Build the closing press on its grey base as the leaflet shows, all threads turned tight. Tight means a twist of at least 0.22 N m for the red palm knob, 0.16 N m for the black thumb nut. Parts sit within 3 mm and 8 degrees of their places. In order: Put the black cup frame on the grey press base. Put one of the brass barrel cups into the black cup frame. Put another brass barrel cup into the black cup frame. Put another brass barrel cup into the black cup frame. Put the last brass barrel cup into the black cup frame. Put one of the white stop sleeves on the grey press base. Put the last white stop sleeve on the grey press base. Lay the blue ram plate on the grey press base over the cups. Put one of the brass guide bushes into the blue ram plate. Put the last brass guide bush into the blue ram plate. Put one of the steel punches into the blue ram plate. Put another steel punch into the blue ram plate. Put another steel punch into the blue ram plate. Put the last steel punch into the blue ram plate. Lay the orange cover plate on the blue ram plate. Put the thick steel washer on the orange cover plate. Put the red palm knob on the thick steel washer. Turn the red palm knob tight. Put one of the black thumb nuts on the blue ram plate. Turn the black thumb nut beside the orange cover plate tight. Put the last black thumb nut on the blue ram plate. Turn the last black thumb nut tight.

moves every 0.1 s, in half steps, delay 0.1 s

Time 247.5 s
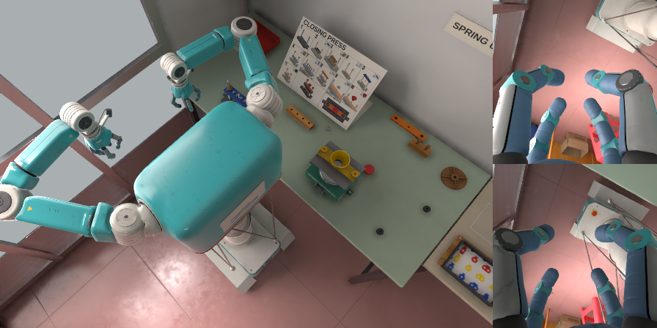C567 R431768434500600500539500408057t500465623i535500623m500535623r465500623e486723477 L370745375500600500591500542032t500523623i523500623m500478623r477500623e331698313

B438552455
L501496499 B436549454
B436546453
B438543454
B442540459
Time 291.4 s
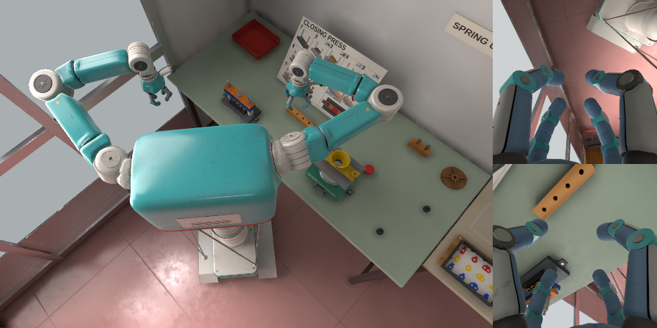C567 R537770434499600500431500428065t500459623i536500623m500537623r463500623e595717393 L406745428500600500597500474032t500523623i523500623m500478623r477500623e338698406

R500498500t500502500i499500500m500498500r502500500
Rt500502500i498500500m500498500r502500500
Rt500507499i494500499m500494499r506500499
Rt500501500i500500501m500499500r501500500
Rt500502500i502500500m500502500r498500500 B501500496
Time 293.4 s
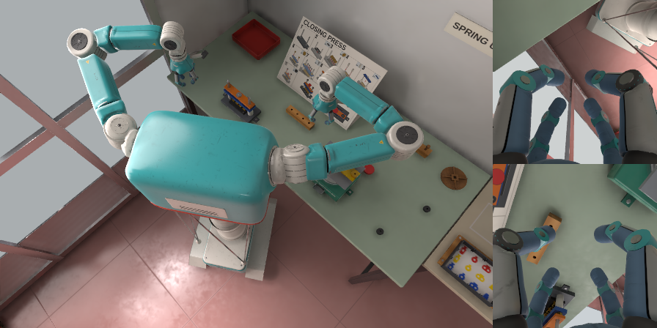C567 R558770417500600500413500450055t500466623i534500623m500534623r466500623e602716359 L430745448500600500586500448032t500523623i523500623m500478623r477500623e358698445

hold
R534510472500514500500 B500500500
R567522445500528500500
R581526433500534500500
R579526431500534500500
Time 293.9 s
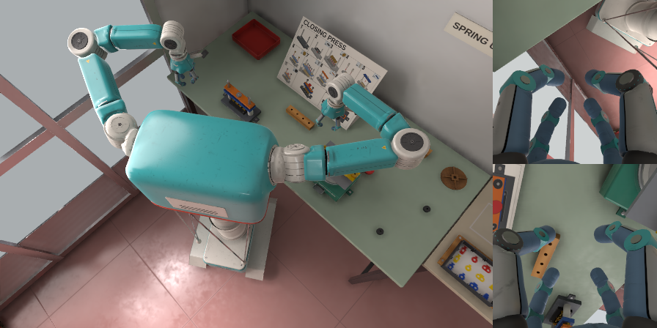C567 R567774410500600500408499462055t500466623i534500623m500534623r466500623e603711350 L431745448500600500586500448032t500523623i523500623m500478623r477500623e358698446

R579526433500534500500
R580528435500534500500
R580526435500534500500
R579526433502534500500
R580526435502534498500
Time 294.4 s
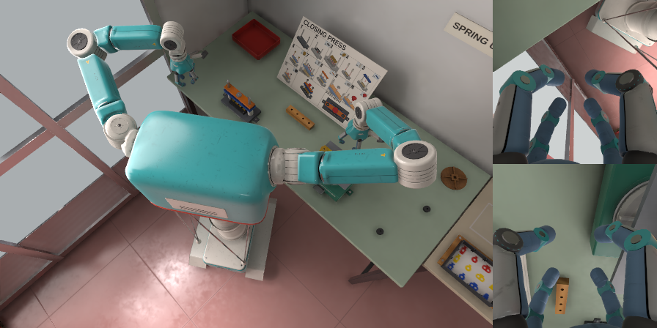C567 R591782390499600500400500496055t500466623i534500623m500534623r466500623e594689329 L430745448500600500586500448032t500523623i523500623m500478623r477500623e358698445

R578530437500534498500
R573540440500534500500
R564552448500532500500
R543568466500524500500
R521574482500514500500
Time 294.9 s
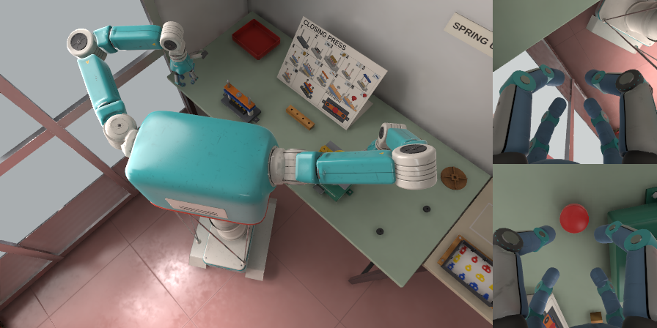C567 R608793376500600500403500523055t500466623i534500623m500534623r466500623e592686328 L430745448500600501586500448032t500523623i523500623m500478623r477500623e358698445

R507548493
R502516498
hold
hold
R494512501
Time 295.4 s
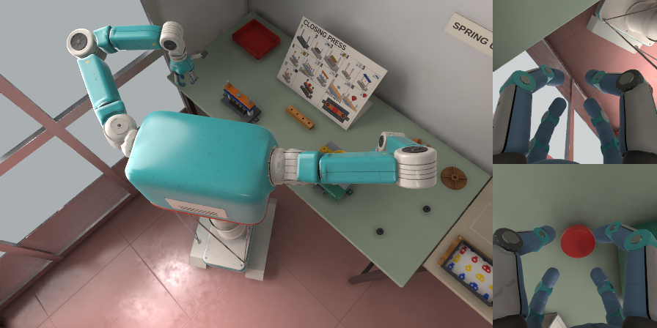C567 R609802375500600500404500527055t500466623i534500623m500534623r466500623e596693330 L430745448500600501586500448032t500523623i523500623m500478623r477500623e358698445

R490528500
R492536499
R498532498
R500518498
hold
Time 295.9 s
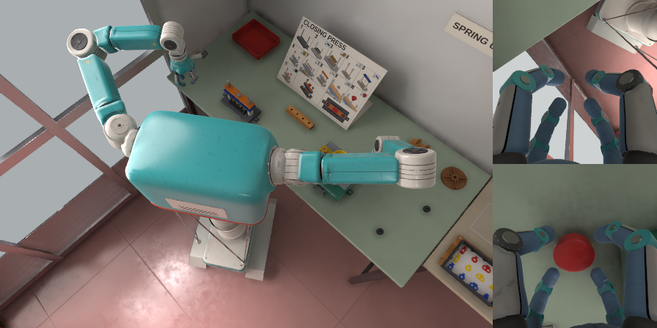C567 R608810375500600500404500527055t500466623i534500623m500534623r466500623e598698331 L430745448500600501586500448032t500523623i523500623m500478623r477500623e358698445

hold
hold
R500498500
Rt500504500i496500500m500496500r504500500
hold
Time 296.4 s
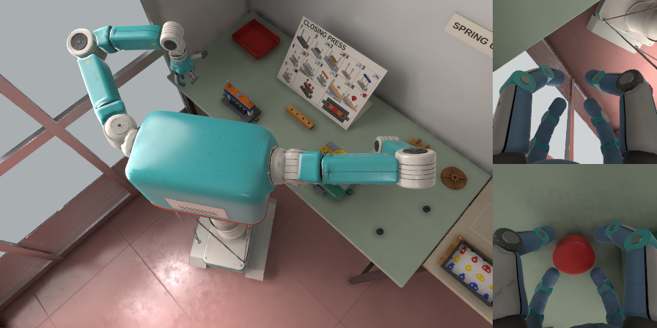C567 R608810375500600500404500527055t500466623i534500623m500534623r466500623e598699332 L430745448500600501586500448032t500523623i523500623m500478623r477500623e358698445

Rt500504500i496500500m500496500r504500500
Rt500504500i496500500m500496500r504500500
Rt500504500i496500500m500496500r504500500
Rt500504500i496500500m500496500r504500500
Rt500504500i496500500m500496500r504500500
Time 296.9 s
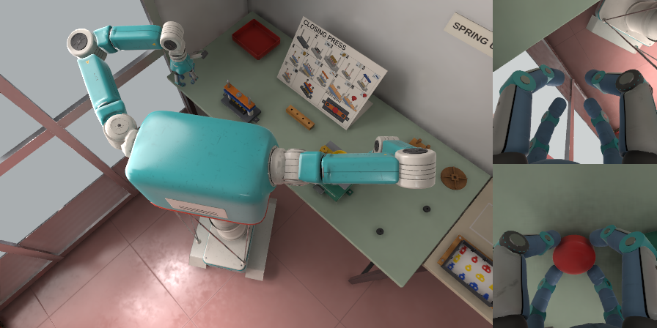C567 R608810375500600500404500527042t500473623i528500623m500528623r472500623e598699332 L430745448500600500586500448032t500523623i523500623m500478623r477500623e358698445

Rt500504500i496500500m500496500r504500500
Rt500499500i496500500m500501500r504500500
Rt500503499i496500499m500496499r504500499
Rt500506498i491500497m500490497r509500497
Rt500510497i487500495m500486495r513500495
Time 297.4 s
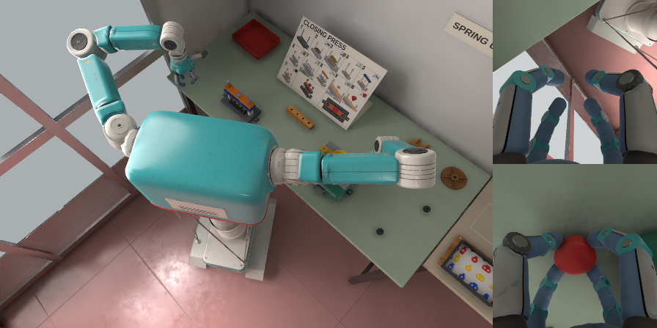C567 R608810375500600500404500527038t500475623i526500623m500526623r475500623e598699332 L430745448500600501586500448032t500523623i523500623m500478623r477500623e358698445

R500494498r513500495
R500484498
R500468498i488500495
R498450500
R500452500
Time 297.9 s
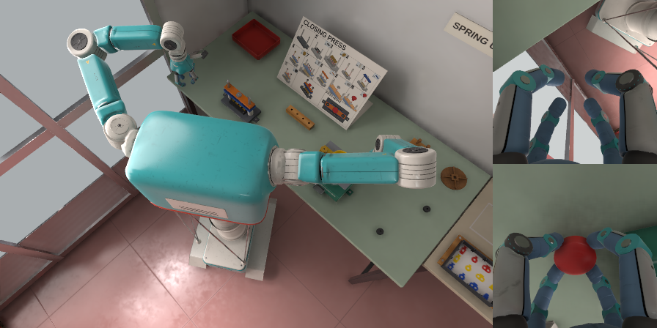C567 R608805375500600500404500527036t500476623i525500623m500525623r475500623e597696331 L430745448500600500586500448032t500523623i523500623m500478623r477500623e358698445

R500474498
hold
hold
R500498500
R489480506500492500500 L486500511
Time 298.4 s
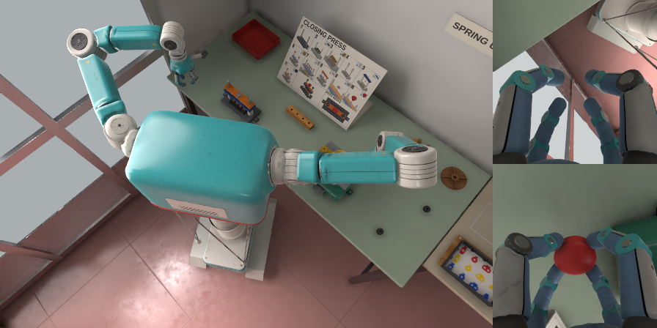C567 R608801375500600500404500527036t500476623i525500623m500525623r475500623e595692330 L430745448500600500586500448032t500523623i523500623m500478623r477500623e358698445

R473450517500476500500 L461502533
R458428524500466500500 L440504551
R452420527500462500500 L433506557
R454424528500462500500e482476481 L437506556
R454430528500464500500 L439504556
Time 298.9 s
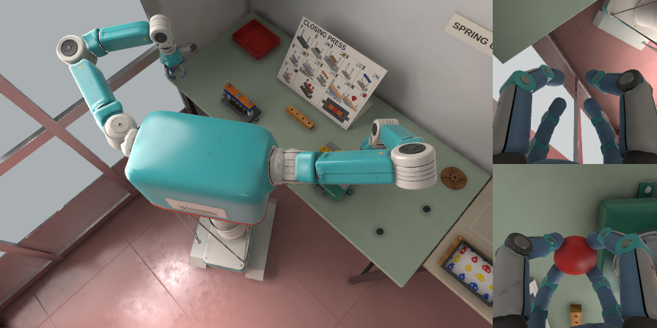C567 R599786380500600500400500502036t500476623i525500623m500525623r475500623e591685327 L418747459500600500586500448032t500523623i523500623m500478623r477500623e349700441

R449438532500464500500 L453504543
R443448535500462500500 L475500521
R440458537500462500500
R436468540500462500500
R432478543500464500500 L502498498
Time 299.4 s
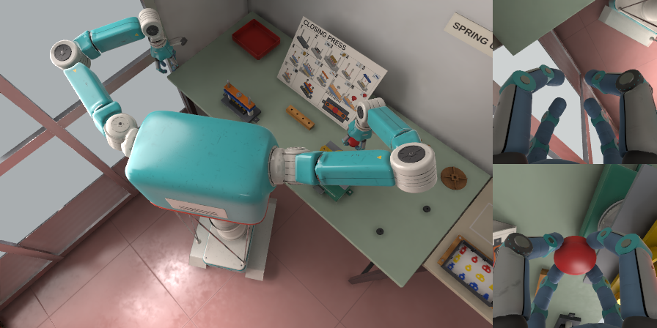C567 R584772390501600500406501467036t500476623i525500623m500525623r475500623e590684326 L410747466500600500586500448032t500523623i523500623m500478623r477500623e343702438

R427486546500464502500
R425492548500462502500
R425496548500462500500
R423498548502464500500
R422498551502464500500
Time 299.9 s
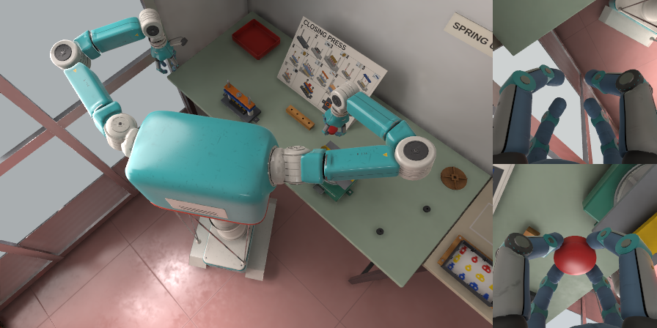C567 R564770403500600500423500437036t500476623i525500623m500525623r475500623e600701339 L410748466500600500586500448032t500523623i523500623m500478623r477500623e344702438

R422496551500462500500
R421496549500462500500
R421498549500462500500
R421498549500462500500
R421498549500464500500
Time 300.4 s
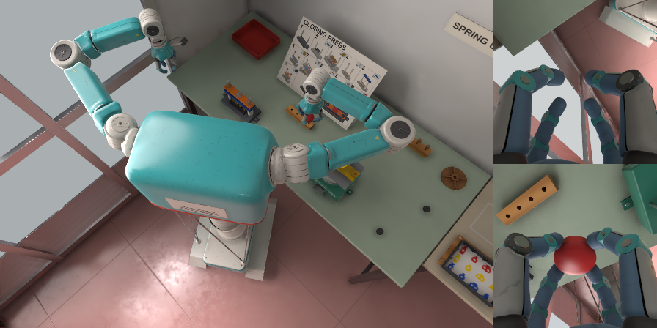C567 R543770417500600500449500414036t500476623i525500623m500525623r475500623e600723368 L410748466500600501586500448032t500523623i523500623m500478623r477500623e344702438

R421498547502464500500
R423496546502462500500
R423496548500462502500e444498583
R421496549500464502500e443480577
R421496549502464500500e440486572
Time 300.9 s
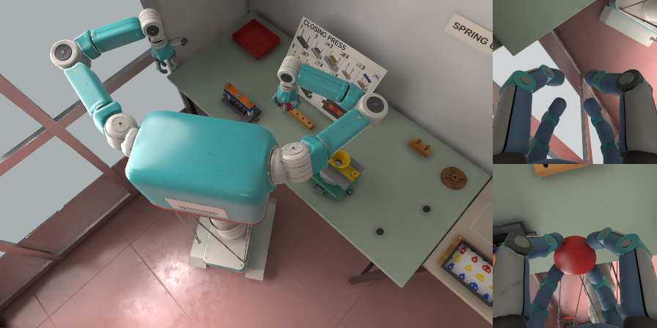C567 R523770430499600500482500402036t500476623i525500623m500525623r475500623e587729394 L410748466500600500586500448032t500523623i523500623m500478623r477500623e344702438

R423496548502462500500
R423496546500462500500
R423496546500462500500
R421496549502464500500
R421496549502464502500
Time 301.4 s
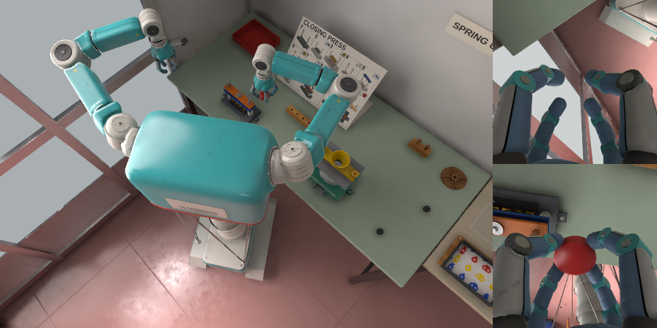C567 R502770444500600500517500401036t500476623i525500623m500525623r475500623e568727412 L410748466500600500586500448032t500523623i523500623m500478623r477500623e344702438

R423496548500462502500
R423496548500462500500
R423498546502464500500
R432510539502468500500
R454530527502478500500
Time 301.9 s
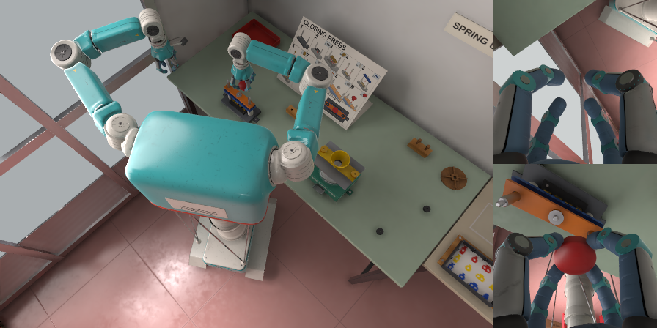C567 R481770457499600500549501413036t500476623i525500623m500525623r475500623e546725422 L410748466500600500586500448032t500523623i523500623m500478623r477500623e344702438

R475548517502488502500
R491558506
R498546500
R500520498500500500500
hold
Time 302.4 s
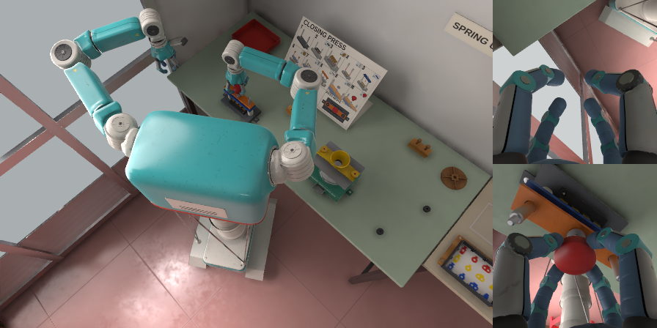C567 R476782460499600501556501417036t500476623i525500623m500525623r475500623e539731424 L410748466500600500585500448032t500523623i523500623m500478623r477500623e344702438

hold
hold
hold
hold
R500494498
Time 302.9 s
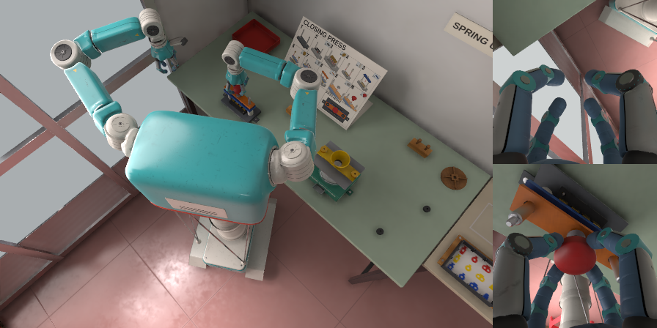C567 R476782460499600501556501417036t500476623i525500623m500525623r475500623e539731423 L410748466500600500586500448032t500523623i523500623m500478623r477500623e344702438

hold
hold
hold
R502502498498500500500
R502506498
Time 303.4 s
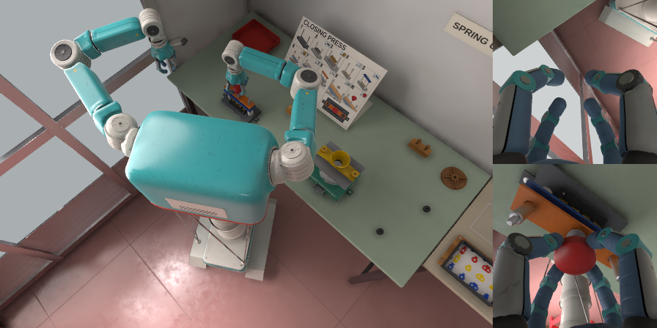C567 R476782460499600501556501417036t500476623i525500623m500525623r475500623e539731424 L410748466500600500586500448032t500523623i523500623m500478623r477500623e344702438

R500504498498500500500
hold
hold
R500498500
R500502500
R500504498
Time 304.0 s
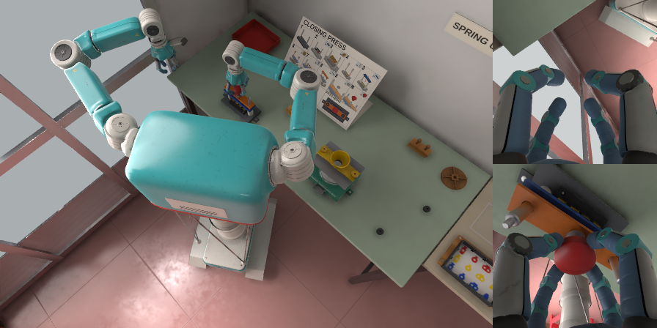C567 R476783460499600499556500417036t500476623i525500623m500525623r475500623e539732423 L410748466500600500586500448032t500523623i523500623m500478623r477500623e344702438

R500504498
hold
R500500498
hold
hold
R500500498500544500500
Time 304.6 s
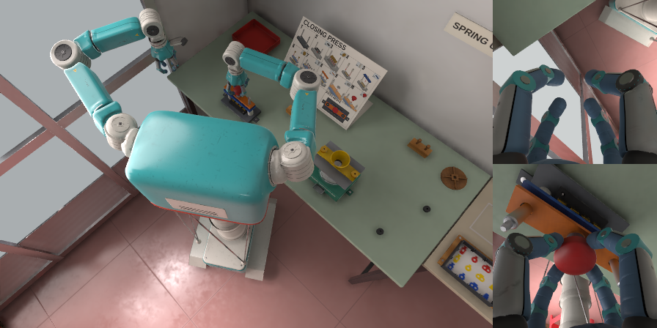C567 R476784460499600499556500417036t500476623i525500623m500525623r475500623e539732423 L410748466500600500586500448032t500523623i523500623m500478623r477500623e344702438

R500500498500588500500
R500500498500608500500
R500500498500610500500
R500500498500610500500
R500500498500608500500e500510498
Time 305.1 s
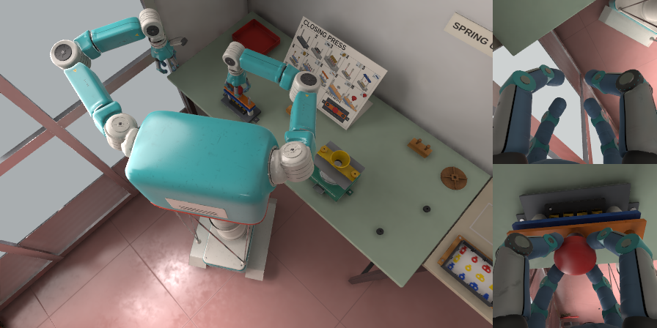C567 R476784460499600501479500402036t500476623i525500623m500525623r475500623e539735423 L410748466500600500586500448032t500523623i523500623m500478623r477500623e344702438

R500500498500610500500
R500500498500610500500
R500500498500610502500
R500500498500610502500
R500500498500610500500
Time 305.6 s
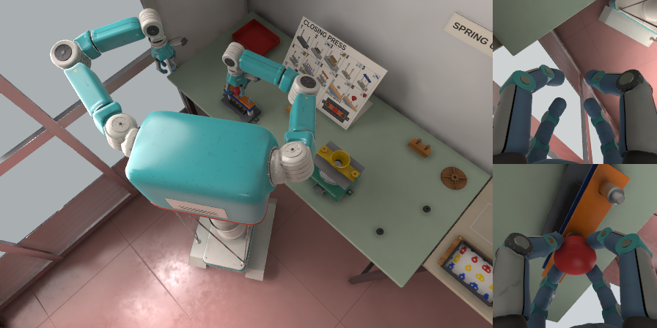C567 R476784460499600502406500465036t500476623i525500623m500525623r475500623e538738422 L410748466500600500586500448032t500523623i523500623m500478623r477500623e344702438

R500500498500610500500
R500500500500610500500
R500500500500610500500e496502499
R500500500500608500500e498492502
R500500500500608500500
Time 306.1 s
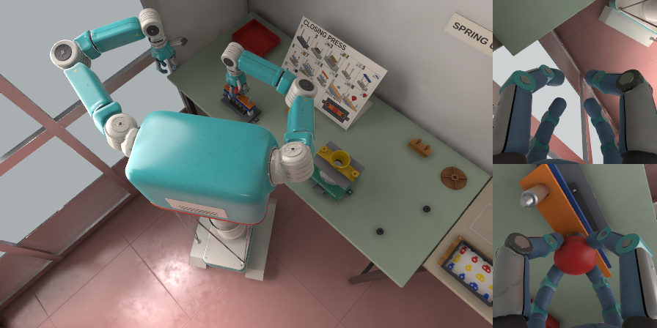C567 R476784460501600501420500560036t500476623i525500623m500525623r475500623e536741422 L410747466500600500586500448032t500523623i523500623m500478623r477500623e344702438

R500500500500610502500e500500500
R500500498500610502500e500496502
R500500500500608500500
R500500500500608500500e498500500
R500500500500610500500e502496500
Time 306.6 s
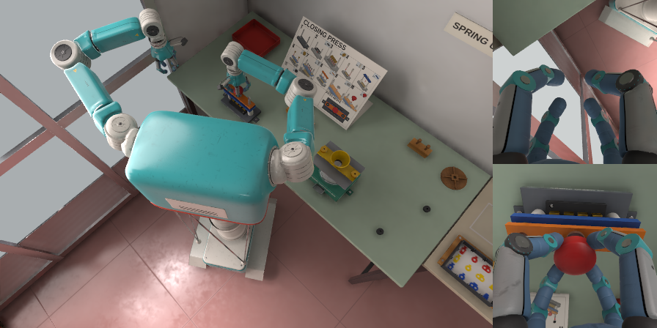C567 R476784460501600499506501600036t500476623i525500622m500525623r475500623e535741422 L410748466500600500586500448032t500523623i523500623m500478623r477500623e344702438

R500500500500608500500
R500500498500608500500t500509496i489500496m499489496r513500495e502500500
R500500498502608500500
R500500500502608500500e502508498
R500500500500608500500
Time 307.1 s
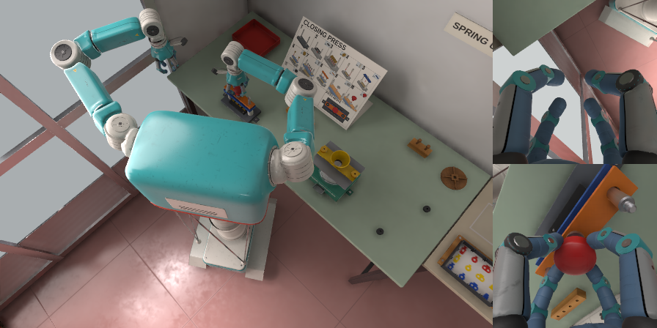C567 R476784460501600499587500549036t500476623i525500622m500525623r475500623e536741422 L410748466500600500586500448032t500523623i523500623m500478623r477500623e344702438

R500500500500608500500
R500500498500602500500
R502500498500564500500
R500500498500524500500
hold
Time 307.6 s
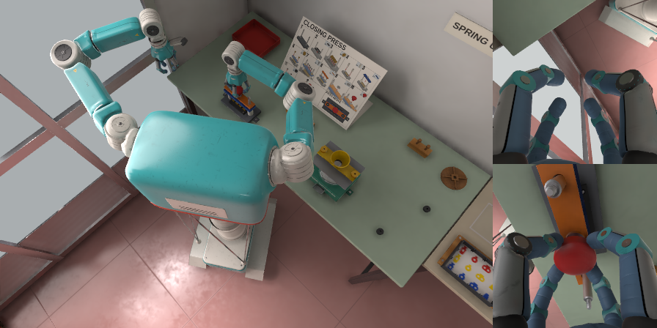C567 R476784460500600498596500472036t500476623i525500623m500525623r475500623e534745421 L410748466500600500586500448032t500523623i523500623m500478623r477500623e344702438

hold
R500498500t500506497i491500497m499491497r510500496
R502496500t500502499i497500499m500497499r503500499
Rt500499500i501500500m500501500r499500500
R500496500500492500500t500498500i502500500m500502500r498500500
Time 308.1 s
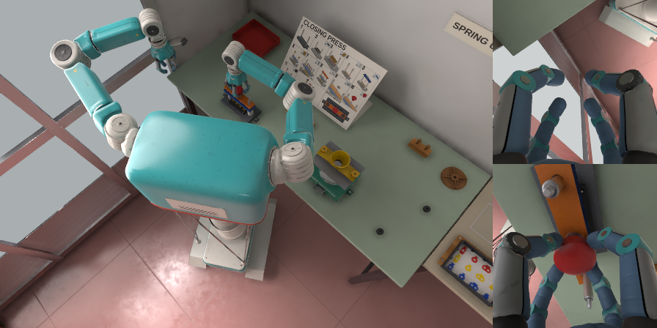C567 R476784460500600498596500472037t500475623i525500623m500525623r475500623e534745421 L410748466500600500586500448032t500523623i523500623m500478623r477500623e344702438

R500496498500456500500t500497500i503500500m500503500r497500500
R500496498500418500500t500497500i504500500m500504500r497500500e507480505
R500496500502400500500i503500500m500503500
R500496500500398500500t500498500r498500500
R500498498500396500500i501500500m500501500
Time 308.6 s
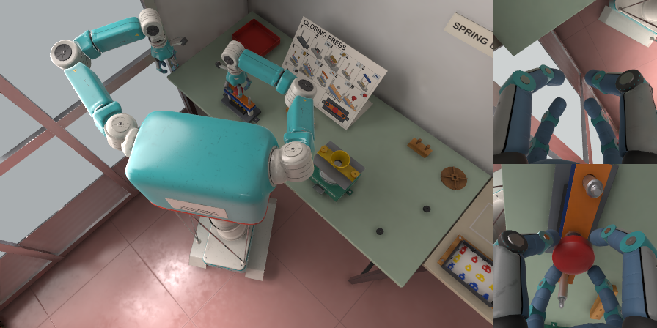C567 R476784461501600499595500531045t500471623i529500623m500530623r471500623e535742422 L410748466500600500586500448032t500523623i523500623m500478623r477500623e344702438

R500498498500396500500i501500500r499500500
R500498498500396500500t500499500r499500500
R500496498500396500500e507482503
R500496498500396500500
R500498498500396500500
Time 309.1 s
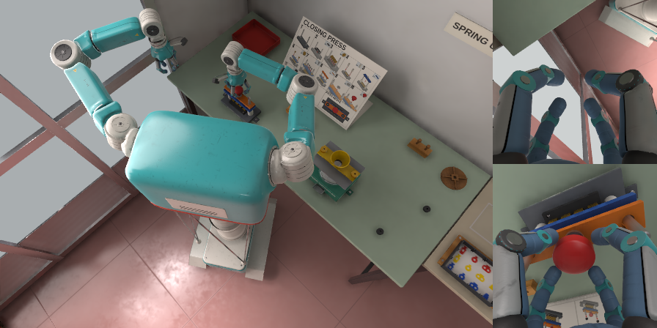C567 R476784461501600500529500596047t500470623i530500623m500530623r470500623e536738423 L410748466500600500586500448032t500523623i523500623m500478623r477500623e344702438

R500498498500396500500
R500496498500396500500
R500496498500394500500
R500498498500396500500e505482503
R500498498500396500500
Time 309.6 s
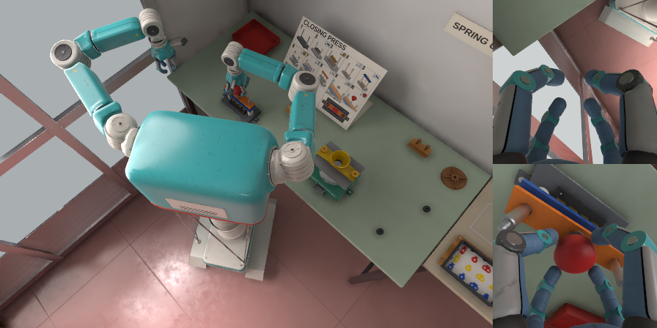C567 R476784461501600501437500578047t500469623i530500623m500530623r469500623e538735423 L410748466500600500586500448032t500523623i523500623m500478623r477500623e344702438

R500496498500396500500
R500498498502396500500
R500496498502396498500
R500496498500396498500
R500498498500396500500
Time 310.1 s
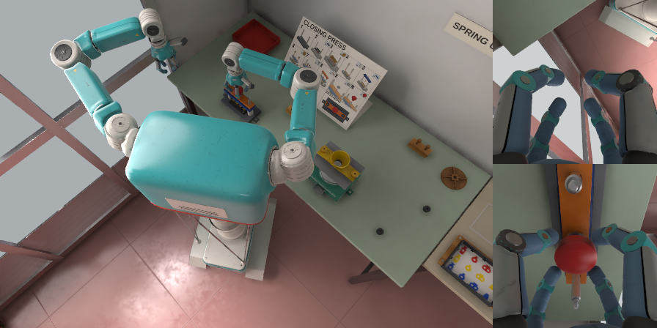C567 R476784460500600502400500493047t500469623i530500623m500530623r469500623e539731424 L410748466500600500586500448032t500523623i523500623m500478623r477500623e344702438

R500498500500396500500
R500496498500394500500
R500496498500394500500e502486502
R500498498500396500500
R500498498500396500500
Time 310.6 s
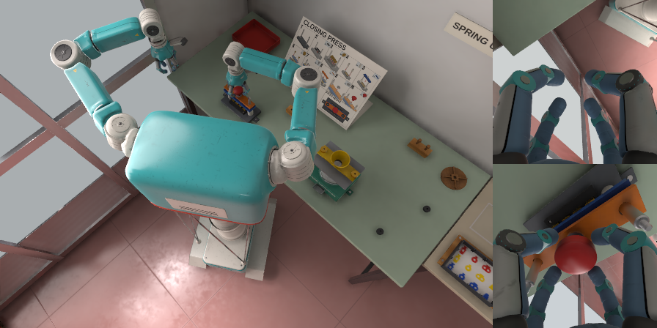C567 R476784461499600501449500414047t500469623i530500623m500530623r469500623e539729424 L410748466500600500586500448032t500523623i523500623m500478623r477500623e344702438

R500496498500396500500t500503500i497500500m500496500r504500500
R500496500502396500500t500504500i496500500r505500500
R500498500502396500500i496500500m500496500r505500500
R500498498500396500500t500504500i496500500m500496500r505500500
R500498498500410500500t500504500i496500500m500501500r505500500
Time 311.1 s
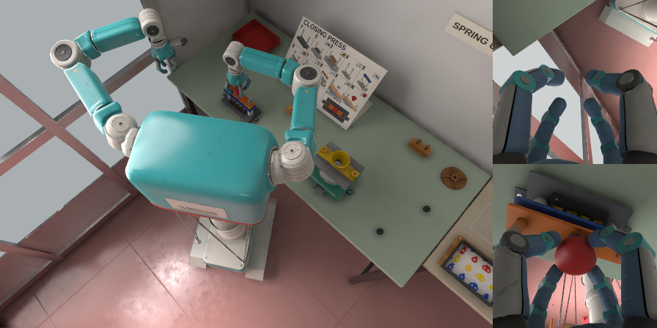C567 R476784461498600500542500409041t500473623i527500623m500527623r473500623e539728424 L410748466500600500586500448032t500523623i523500623m500478623r477500623e344702438

R500498498500484500500t500504501i498500501m500501500r501500500e500494500
R500498498500562500500t500501500i498500500m500496499r504500499
R502498498500600500500t500503498i493500497m500491497r509500496
R500498498500610500500t500506497i488500495m500486496r514500495
R500498498500610500500t500505498i491500496m500491497r511500496
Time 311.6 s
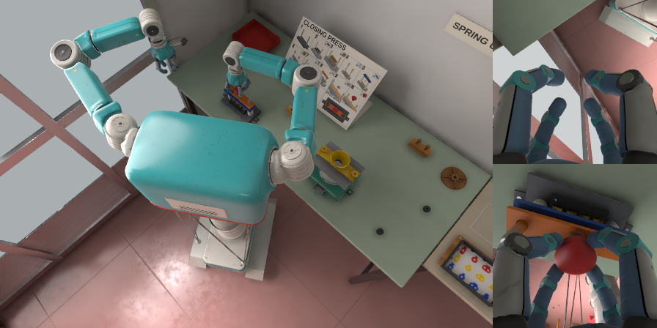C567 R476784461498600500518500402037t500475623i525500623m500526623r475500623e539728424 L410748466500600500586500448032t500523623i523500623m500478623r477500623e344702438

R500498498500610500500
R500496498500610500500e500502500
R500496498500610500500t500505498
R500498498500610500500
R498498498500610500500
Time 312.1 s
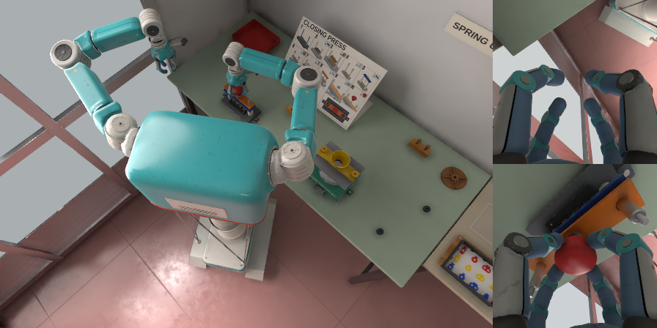C567 R476784460499600501426500433037t500476623i525500623m500526623r475500623e539729424 L410748466500600500585500448032t500523623i523500623m500478623r477500623e344702438

R498498498500610500500
R500496498500610500500
R500496500500610500500t500506498i489499496m500490497r511499496e496502501
R498498500500610500500t500505498i491499497m500492497r510499496
R498498498502610500500i491499497r509499497
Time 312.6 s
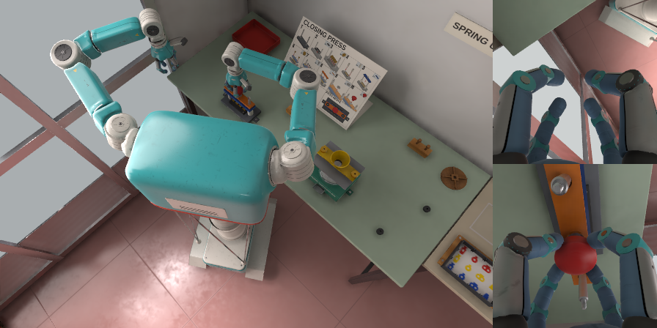C567 R476784460501600501404500528036t500476623i525500623m500526623r476500623e538732424 L410748466500600500586500448032t500523623i523500623m500478623r477500623e344702438

R500496498502610500500i490499496m500491497r510499496
R500496500500610502500t500507498i489499496m500490497r511499496
R500498500500610502500t500505498i491499497m500492498r509499497
R500496500500608500500i490499497r510499497
R500498500500608500500i491499497r510499497
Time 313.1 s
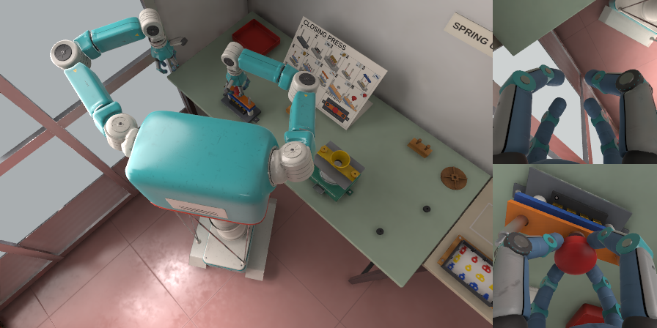C567 R476784460501600500473500596037t500476623i525500623m500526623r475500623e537735423 L410748466500600500586500448032t500523623i523500623m500478623r477500623e344702438

R500498500500610500500t500506498i490499496m500491497r511498496e498508498
R500498500500610500500i490498497r511498496
R500498500500610500500t500505498i491498497m500492497r510498496
R500498498500610500500i491498497r510498496
R500498498502610500500i491498497r510498496
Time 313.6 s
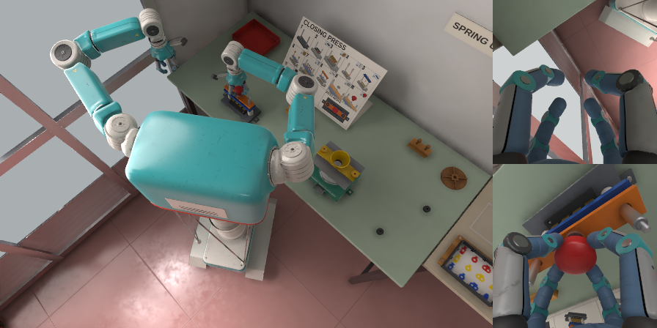C567 R476784460501600498567501575037t500476622i525500623m500526623r475500623e536738423 L410748466500600500586500448032t500523623i523500623m500478623r477500623e344702438

R500498500502610500500i491498497r510498497
R500498498500610500500i491498497r510498497
R502498498500604500500i491498497r510498497e497514496
R502498500500566500500i491498496r510498496
Ri491498496r510498496
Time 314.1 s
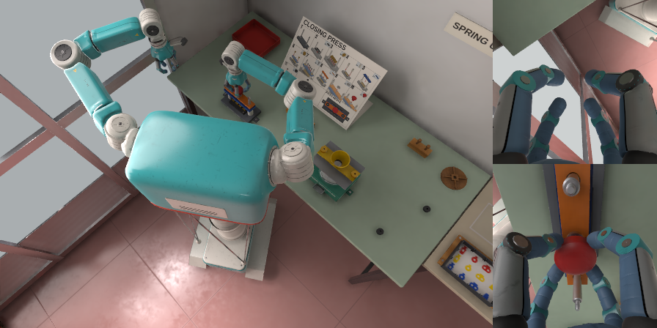C567 R476785460500600498599500488037t500476622i525500623m500526623r475500623e535743421 L410748466500600500586500448032t500523623i523500623m500478623r477500623e344702438

R500496498500504500500i491498497r510498497
Rt500506498i490498496m501491497r511498496
Ri491498497m501493498r509498497
Rt500504499i493498498m500494499r507498498
Rt500501499i498499499m500498499r503499499
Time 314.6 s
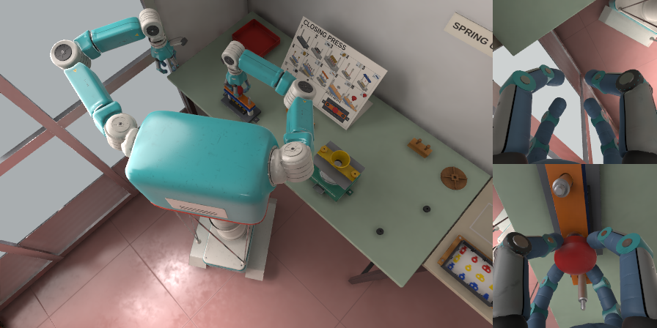C567 R476785460500600498599500484037t500476622i525500622m500526623r475500623e535743421 L410748466500600500586500448032t500523623i523500623m500478623r477500623e344702438

Rt500499500i501500500m500501500r499500500
Rt500498500i502500500m500502500r498500500
R500498498502492500500t500497500i503500500m500503500r497500500
R500498498502454500500t500497500i503500500m500503500r497500500
R500498498500414500500r496500500
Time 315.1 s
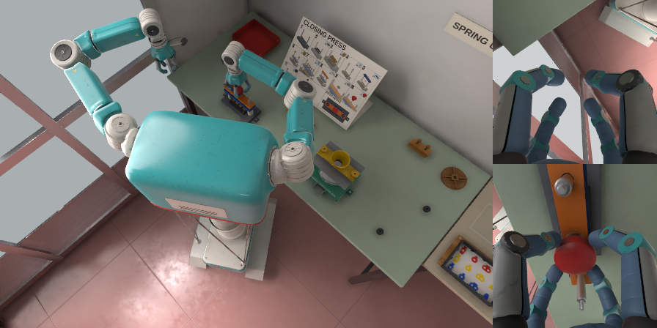C567 R476785460500600499600500490042t500473623i528500623m500528623r473500623e535743421 L410748466500600500586500448032t500523623i523500623m500478623r477500623e344702438

R500498498500396500500t500498500
R500496498500392500500i501500500m500501500
R500496498500390500500t500498501
R500496500500390500500i501500500e505478505
R500498498500390500500
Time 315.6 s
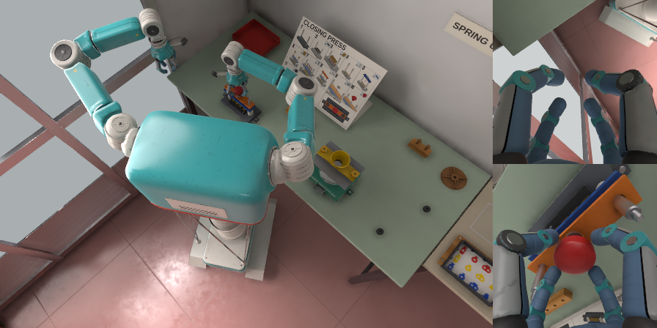C567 R476785460501600499565500576047t500470623i530500623m500530623r469500624e536740422 L410748466500600500586500448032t500523623i523500623m500478623r477500623e344702438

R500496498500392500500
R500498498500392498500
R500498498500390500500
R500498498500390500500
R500496498500390500500
